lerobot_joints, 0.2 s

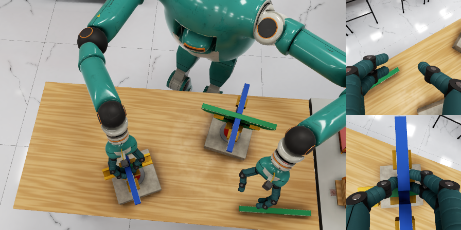R joints 112 30 -56 60 -105 79 -85, 686 37 213, 36 29 -89, 72 -69 7, 12, tips 0 -15 143, 12 15 145, -12 14 146. L joints 71 98 -33 104 -90 65 -70, 582 397 240, 58 -11 -81, -18 -98 0, 46, tips 0 32 145, 12 -32 147, -12 -31 147. Torso joints 406. Base. Camera 786 254 1168, -32 -18 -93, -47 88 -1
{"right_j1.pos": 111.8, "right_j2.pos": 30.0, "right_j3.pos": -56.3, "right_j4.pos": 59.7, "right_j5.pos": -105.2, "right_j6.pos": 79.0, "right_j7.pos": -85.1, "right_grip.pos": 10, "right_thumb_x.pos": 0.0, "right_thumb_y.pos": -15.0, "right_thumb_z.pos": 143.4, "right_index_x.pos": 11.5, "right_index_y.pos": 14.9, "right_index_z.pos": 145.3, "right_middle_x.pos": -11.5, "right_middle_y.pos": 14.2, "right_middle_z.pos": 145.6, "left_j1.pos": 70.8, "left_j2.pos": 97.9, "left_j3.pos": -32.8, "left_j4.pos": 103.6, "left_j5.pos": -90.2, "left_j6.pos": 65.4, "left_j7.pos": -69.5, "left_grip.pos": 37, "left_thumb_x.pos": 0.0, "left_thumb_y.pos": 32.2, "left_thumb_z.pos": 145.0, "left_index_x.pos": 11.5, "left_index_y.pos": -31.5, "left_index_z.pos": 146.8, "left_middle_x.pos": -11.5, "left_middle_y.pos": -31.0, "left_middle_z.pos": 146.5, "t1.pos": 406.3, "forward.pos": 0.0, "left.pos": 0.0, "turn_left.pos": 0.0}

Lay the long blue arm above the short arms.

{"right_j1.pos": 111.4, "right_j2.pos": 30.0, "right_j3.pos": -56.4, "right_j4.pos": 59.9, "right_j5.pos": -105.3, "right_j6.pos": 78.7, "right_j7.pos": -85.0, "right_grip.pos": 0, "right_thumb_x.pos": 0.0, "right_thumb_y.pos": 0.9, "right_thumb_z.pos": 136.4, "right_index_x.pos": 11.5, "right_index_y.pos": 2.6, "right_index_z.pos": 140.9, "right_middle_x.pos": -11.5, "right_middle_y.pos": 0.7, "right_middle_z.pos": 140.4, "left_j1.pos": 70.8, "left_j2.pos": 97.9, "left_j3.pos": -32.8, "left_j4.pos": 103.6, "left_j5.pos": -90.2, "left_j6.pos": 65.4, "left_j7.pos": -69.5, "left_grip.pos": 37, "left_thumb_x.pos": 0.0, "left_thumb_y.pos": 32.3, "left_thumb_z.pos": 145.0, "left_index_x.pos": 11.5, "left_index_y.pos": -31.6, "left_index_z.pos": 146.8, "left_middle_x.pos": -11.5, "left_middle_y.pos": -31.2, "left_middle_z.pos": 146.5, "t1.pos": 406.3, "forward.pos": 0.0, "left.pos": 0.1, "turn_left.pos": 0.0}
